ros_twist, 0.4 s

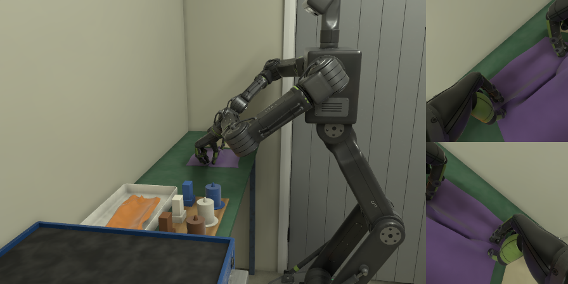R 473 -236 16, 0 6 -100, 100 3 0, 14, tips 15 21 124, 24 48 125, 6 53 125, -10 40 66, -21 39 59. L 479 -47 14, -1 -5 -100, -99 12 1, 14, tips 14 -18 124, 21 -43 123, 6 -50 123, -10 -40 65, -21 -39 58. Base. Camera 165 1433 532, 18 -94 -28, -98 -18 -2

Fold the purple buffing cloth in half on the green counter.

right_twist: {linear: {x: 0.000, y: 0.000, z: 0.000}, angular: {x: 0.00, y: 0.00, z: 0.00}}
right_gripper: {position: 0.000}
right_thumb: {thumb_x: 0.009, thumb_y: 0.086, thumb_z: -0.037}
right_index: {index_x: -0.014, index_y: -0.037, index_z: -0.020}
right_middle: {middle_x: -0.005, middle_y: -0.035, middle_z: -0.025}
right_ring: {ring_x: 0.000, ring_y: 0.001, ring_z: -0.011}
right_little: {little_x: 0.000, little_y: 0.000, little_z: -0.006}
left_twist: {linear: {x: -0.001, y: 0.000, z: 0.002}, angular: {x: 0.00, y: 0.00, z: 0.00}}
left_gripper: {position: 0.000}
left_thumb: {thumb_x: 0.004, thumb_y: -0.040, thumb_z: -0.019}
left_index: {index_x: -0.007, index_y: 0.016, index_z: -0.010}
left_middle: {middle_x: -0.002, middle_y: 0.023, middle_z: -0.009}
left_ring: {ring_x: 0.000, ring_y: 0.000, ring_z: -0.006}
left_little: {little_x: 0.002, little_y: -0.001, little_z: -0.006}
cmd_vel: {linear: {x: 0.000, y: 0.000}, angular: {z: 0.000}}
